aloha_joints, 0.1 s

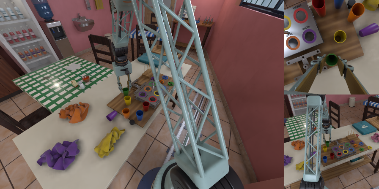R joints -4 36 110 0 34 0, 746 51 90, 0 0 -100, -7 100 0, 48. Torso joints 67. Base. Head -22 44. Camera 56 179 700, 66 -27 -70, -38 -93 0
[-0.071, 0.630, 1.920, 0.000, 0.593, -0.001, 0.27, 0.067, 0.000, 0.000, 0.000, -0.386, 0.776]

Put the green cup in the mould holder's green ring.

[-0.070, 0.621, 1.919, 0.000, 0.603, -0.002, 0.21, 0.067, 0.000, 0.000, 0.000, -0.384, 0.777]
